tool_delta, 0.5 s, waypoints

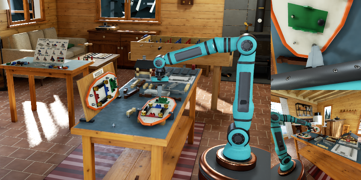R 165 665 2149, 0 100 0, -99 0 -12, 0. Base. Camera 735, 0 28 96, 100 0 0

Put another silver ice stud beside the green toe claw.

R469509472500500512500 B500500500
